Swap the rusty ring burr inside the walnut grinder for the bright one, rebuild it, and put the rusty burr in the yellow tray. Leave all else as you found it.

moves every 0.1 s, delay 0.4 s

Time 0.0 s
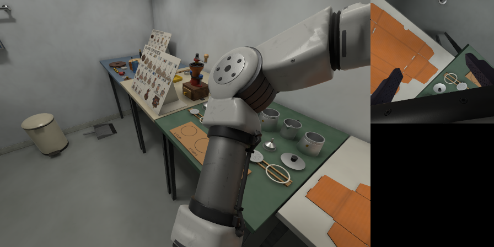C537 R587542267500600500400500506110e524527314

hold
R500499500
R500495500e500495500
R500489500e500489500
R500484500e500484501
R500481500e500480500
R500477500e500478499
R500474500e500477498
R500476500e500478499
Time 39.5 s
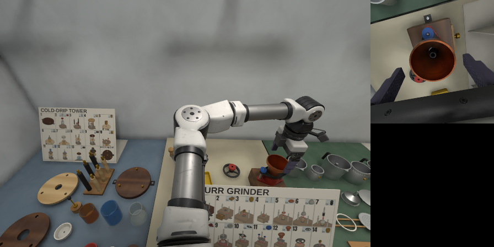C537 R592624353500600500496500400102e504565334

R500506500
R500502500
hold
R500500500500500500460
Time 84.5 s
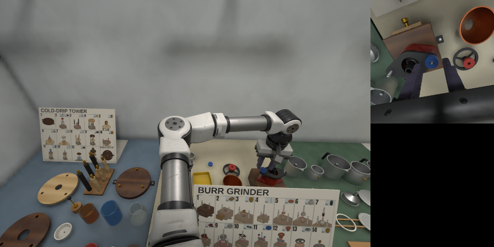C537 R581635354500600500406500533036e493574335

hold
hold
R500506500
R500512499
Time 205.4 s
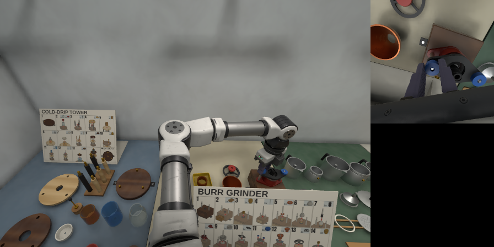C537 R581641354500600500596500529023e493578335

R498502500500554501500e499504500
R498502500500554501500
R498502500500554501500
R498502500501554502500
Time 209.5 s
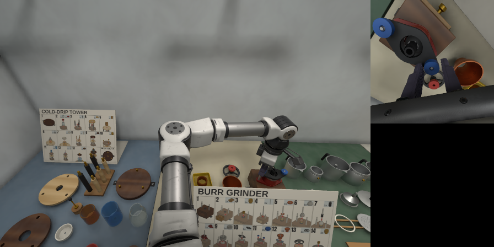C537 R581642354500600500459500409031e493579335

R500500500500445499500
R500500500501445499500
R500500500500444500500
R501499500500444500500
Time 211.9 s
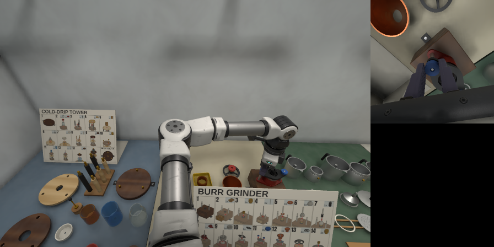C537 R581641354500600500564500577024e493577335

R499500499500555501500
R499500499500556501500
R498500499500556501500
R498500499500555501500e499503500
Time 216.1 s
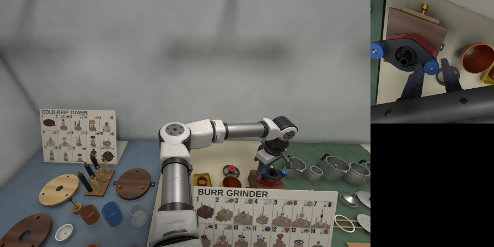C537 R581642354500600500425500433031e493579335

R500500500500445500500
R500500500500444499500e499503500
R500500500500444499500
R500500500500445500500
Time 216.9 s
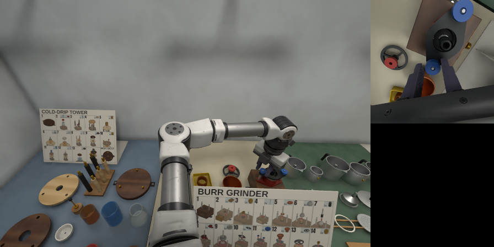C537 R581642354500600500574499432031e493579335

R500500500501445500500e500501500
R500500500501444499500
R500500500500444499500
R500500500500448500500
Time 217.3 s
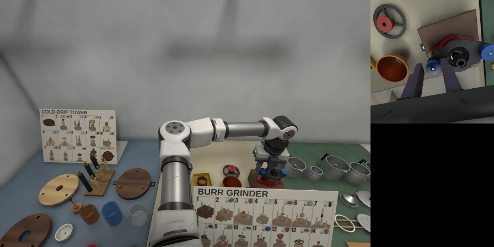C537 R581642354500600499600500509031e493578335

R500500500500468500500
R500500500500489500500
hold
R500499500500500500469
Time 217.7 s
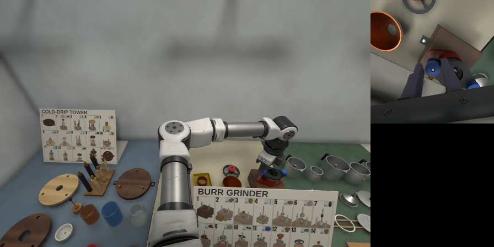C537 R580642354500600500560500580031e493578335

hold
R500500500
hold
R500500500500504500500
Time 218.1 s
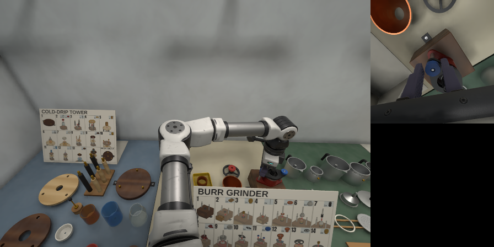C537 R580642354500600500544500590031e493577335

R500500500500523500500
R500501500500544500500
R500501500500554501500
R500501499500556501500
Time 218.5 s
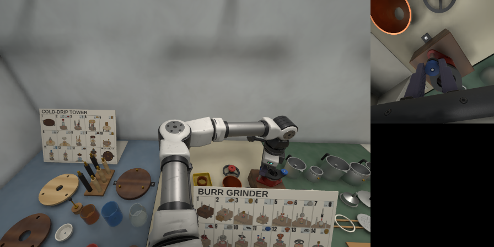C537 R581642354500600500545500589024e493577335

R500501499500556501500
R499501499499555501500e499505500
R499501499499555501500
R499501499500556501500
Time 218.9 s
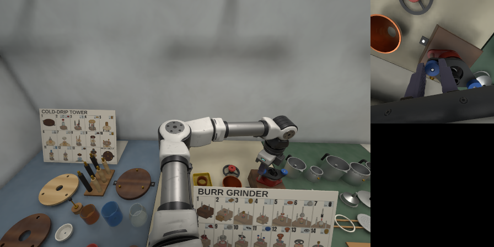C537 R581642354500600500590500545023e493577335

R498501499500556501500
R498501499500555501500
R498500500500555501500
R498500500500556501500
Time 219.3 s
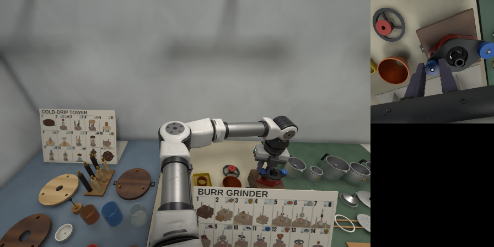C537 R581642354500600500593500464023e493579335

R498500500500556501500
R498500500500555502500
R498500500500555502500e500504500
R498500500500556501500
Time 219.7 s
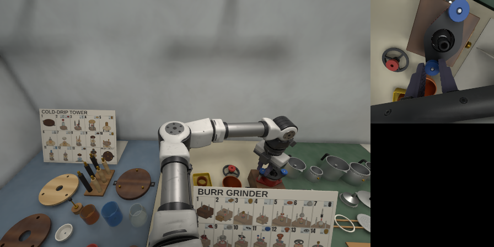C537 R581642354501600500536500407023e493579335

R498500501500556501500
R498500501501555501500
R498500501501555501500
R498500501500556501500
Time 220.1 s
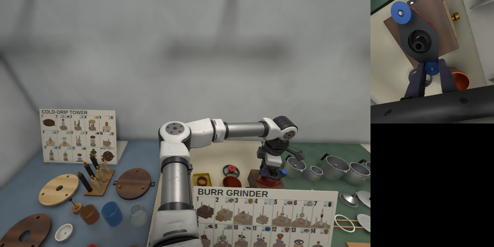C537 R581642353501600500455500411023e493580335

R498500501500556501500
R498500501501555501500
R499500501501555501500
R499500501500555501500
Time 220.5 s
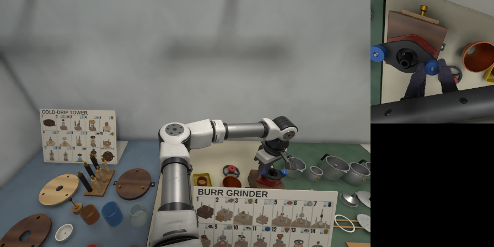C537 R581642353500600500403500474023e493580335

R499500501500555501500
R499500501501552501510e500502500
R499500501501533501508
hold
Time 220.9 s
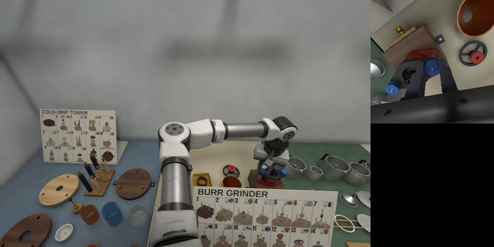C537 R581642353501600500416501554023e493579335

hold
hold
R500500500500500500500
hold
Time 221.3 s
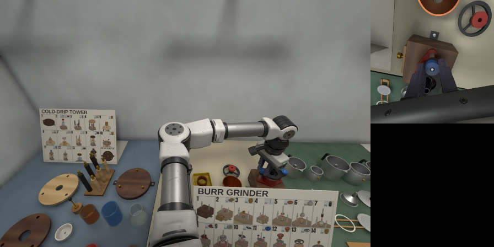C537 R581641353501600500461501592023e493579335

hold
R500500500500477500500
R500500500500453500500
R500500499500445500500
R500501499500445500500
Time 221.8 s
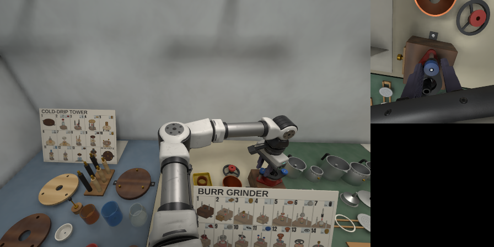C537 R581641354500600500462500592031e493579335

R500501500500445499500e499503500
R500500501500444499500
R500500500500444499500
R500500500500444500500
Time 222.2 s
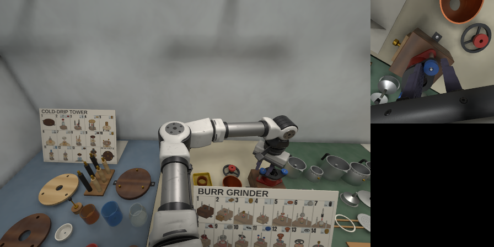C537 R581641354500600500414500550031e493578335

R500500500500445500500
R500500500500445499500
R500500500500444499500e499501500
R500500500500444499500
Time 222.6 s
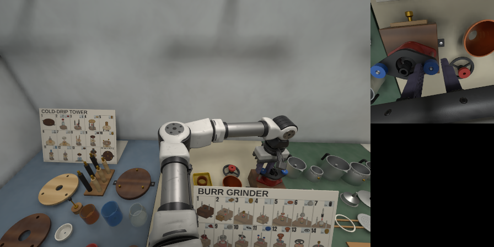C537 R581641354500600500405500469031e493579335

R500500500500445500500
R500500500500445500500
R500500500500444499500e499502500
R500500500500444499500
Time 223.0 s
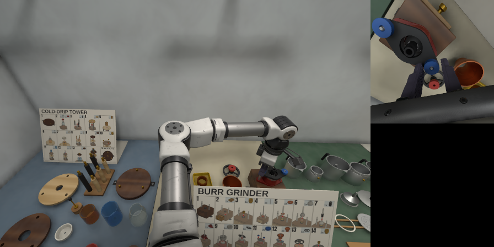C537 R581641354500600500459500409031e493578335

R500500500500445500500
R500500500500445500500
R500500500500444499500
R500500500500444499500
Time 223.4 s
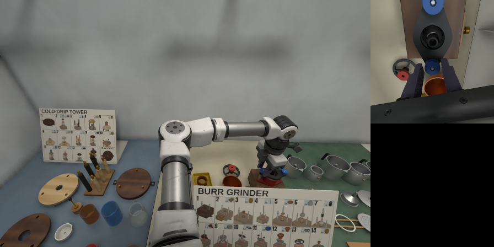C537 R580641354500600500540500408031e493578335

R500500500500445500500e500501500
R500500500500445500500
R500500500500444500500
R500500500500444500500
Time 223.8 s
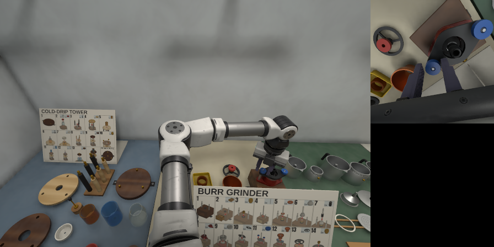C537 R580641354500600500595500468031e493577335

R500499500500445499500
R500500500500449499500e499501500
R500500500500467500500
hold
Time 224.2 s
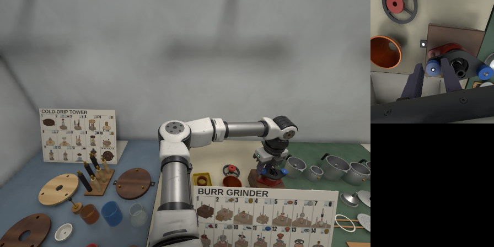C537 R580642354500600500587500549031e493577335

hold
R500500500500500500469
hold
hold
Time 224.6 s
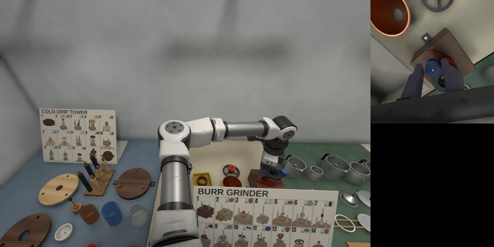C537 R581642354500600500544500590031e493578335

hold
hold
hold
R500500500500504500500
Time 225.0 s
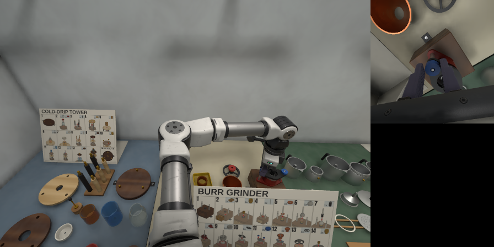C537 R581642354500600500544500590024e493578335

R500500500500524500500
R500500500500544501500
R500500500500553501500
R500500500500555501500
R499500499500556501500
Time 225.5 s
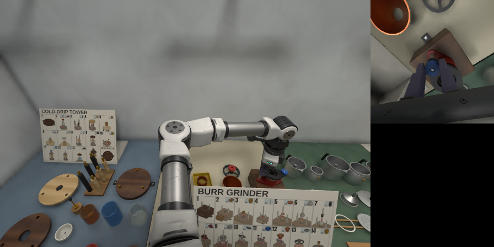C537 R581642354500600500557500582024e493578335

R499500499500556501500
R499500499500556501500
R499500499500556501500e499504500
R498500499500555501500
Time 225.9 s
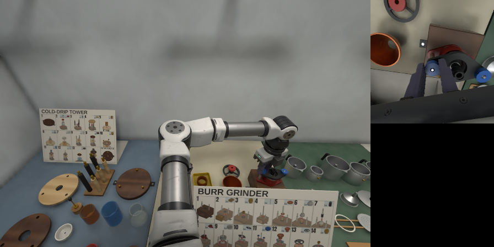C537 R581642354500600500599500515024e493578335

R498500499500555501500
R498500499500556502500
R498500500500556502500
R498500500500555501500
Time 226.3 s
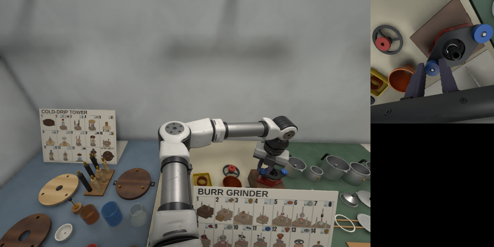C537 R581642354501600500577499437024e493579335

R498500500501555501500
R497500500501556501500
R497500501501556501500
R498500501501555501500e499504500
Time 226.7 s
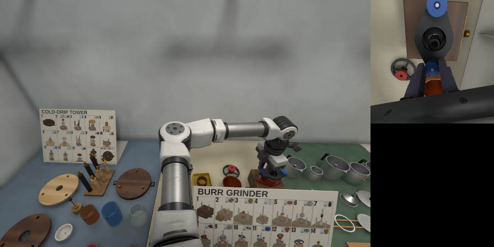C537 R581642354501600499505499400024e493579335

R498500501501555501500
R498500501500555501500
R498500501500555501500
R498500502501555501500
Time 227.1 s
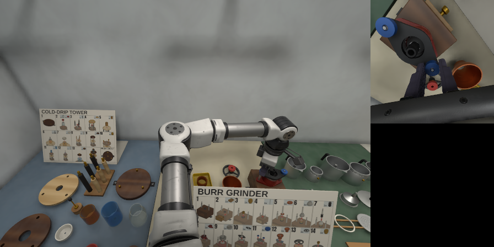C537 R581642353501600500429500429024e493580335

R498500502501556501500
R498500502501556501500
R499500502501555501500
R499500501501555501500
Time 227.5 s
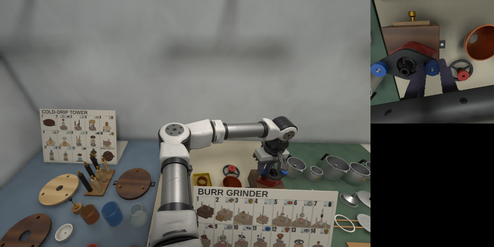C537 R581642353501600499400501505024e493580335

R499500501501552501510
R499500501501533501508
hold
hold
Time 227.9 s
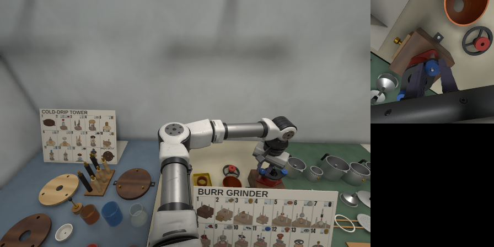C537 R581642353501600499437501577024e493580335

hold
hold
hold
hold
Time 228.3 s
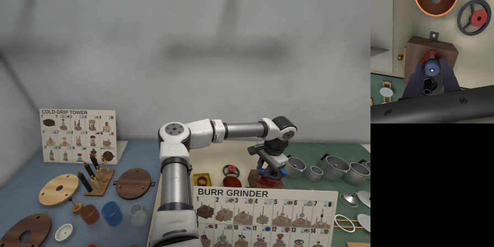C537 R580642354500600500461500592032e493579335

R500500500500477500500
R500500500500454500500e500503500
R501500500500445499500
R500500500500445499500
R500500500500445500500
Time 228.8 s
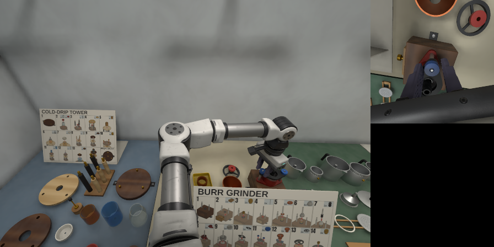C537 R580642354500600500457500591032e493579335

R500500500500444500500
R500500500500444499500
R500500500500445499500
R500500500500445500500e500503500
